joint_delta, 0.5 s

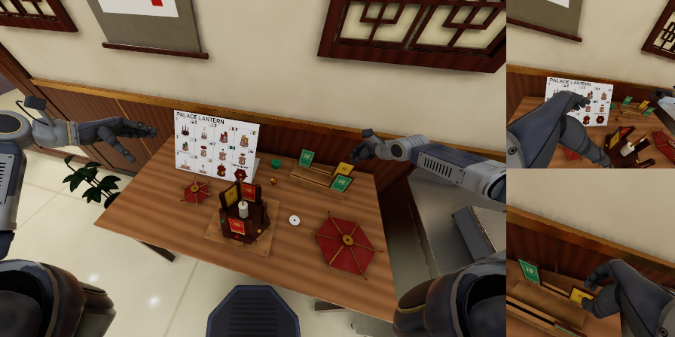R joints 62 91 -116 70 88 -26 45, 614 -413 198, 13 28 -95, 91 -42 0, 18, tips 15 30 125, 24 63 125, 6 63 126, -10 40 66, -21 39 59. L joints 76 67 -58 79 111 -81 8, 490 322 389, -11 -78 -62, -99 14 0, 96, tips 15 12 123, 21 -106 124, 4 -106 125, -13 -107 122, -28 -104 102. Torso joints 643. Base. Camera 110 0 739, 64 0 -77, 1 -100 0

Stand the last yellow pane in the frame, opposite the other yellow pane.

R494472499463499506486501t500500500i500500500m500500500r500500500l500500500 B500500500
